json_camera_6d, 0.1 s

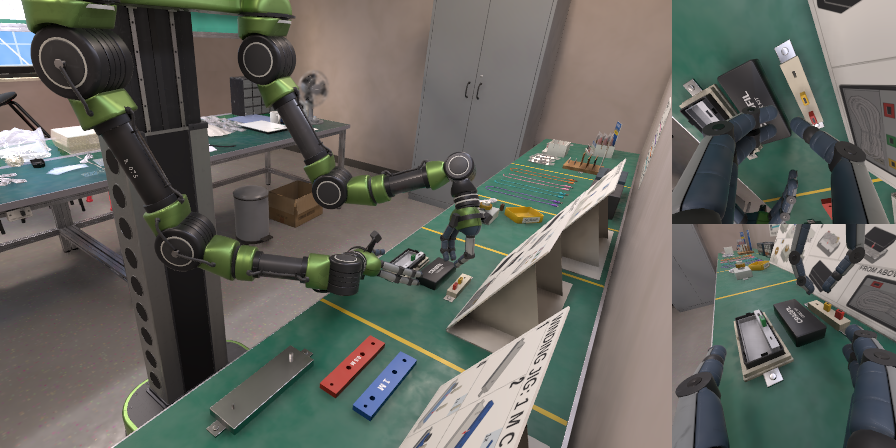R 161 106 1048, 80 11 58, 51 39 -77, 126, tips 0 -75 146, 12 74 147, -12 74 147. L 311 91 1051, -13 88 45, 36 46 -81, 14, tips 0 16 145, 12 -16 147, -12 -15 147. Base. Camera 596, 5 -90 -43
{"right": {"position": [0.161, 0.106, 1.048], "rotation": [0.313, -0.914, -0.258, 0.506, 0.391, -0.769], "gripper": 0.126, "thumb": [0.000, -0.075, 0.146], "index": [0.012, 0.074, 0.147], "middle": [-0.012, 0.074, 0.147]}, "left": {"position": [0.311, 0.091, 1.051], "rotation": [0.926, -0.056, 0.373, 0.355, 0.463, -0.812], "gripper": 0.014, "thumb": [0.000, 0.016, 0.145], "index": [0.012, -0.016, 0.147], "middle": [-0.012, -0.015, 0.147]}, "base": [0.000, 0.000, 0.000]}

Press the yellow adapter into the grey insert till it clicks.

{"right": {"position": [0.160, 0.106, 1.048], "rotation": [0.313, -0.914, -0.258, 0.507, 0.390, -0.769], "gripper": 0.126, "thumb": [0.000, -0.075, 0.146], "index": [0.012, 0.074, 0.147], "middle": [-0.012, 0.074, 0.147]}, "left": {"position": [0.334, 0.115, 1.041], "rotation": [0.916, -0.096, 0.390, 0.388, 0.464, -0.797], "gripper": 0.014, "thumb": [0.000, 0.016, 0.146], "index": [0.012, -0.016, 0.147], "middle": [-0.012, -0.015, 0.147]}, "base": [0.000, 0.000, 0.000]}
